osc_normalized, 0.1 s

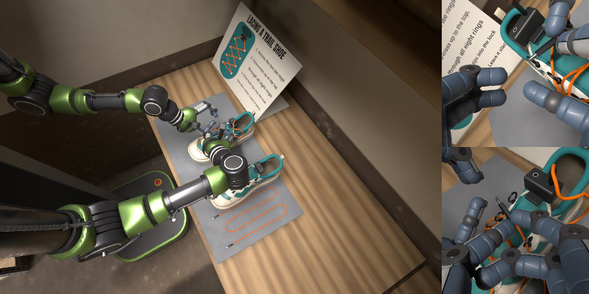R 527 -55 136, 50 62 -61, 75 -66 -6, 0, tips 0 -8 145, 12 4 144, -12 -21 97. L 536 10 137, 91 -12 -40, -40 -53 -75, 14, tips 0 16 129, 12 -15 131, -12 -15 131. Base. Camera 356 -367 800, 19 36 -91, 88 -47 0

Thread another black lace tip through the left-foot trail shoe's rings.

[0.002, -0.004, 0.003, -0.066, -0.045, -0.008, 1.00, 0.000, 0.000, 0.000, 0.000, 0.000, 0.000, 0.000, 0.000, 0.000, 0.024, 0.012, -0.010, -0.060, 0.085, -0.017, 0.78, 0.000, 0.000, 0.000, 0.000, 0.000, 0.000, 0.000, 0.000, 0.000, 0.000, 0.000, 0.000]
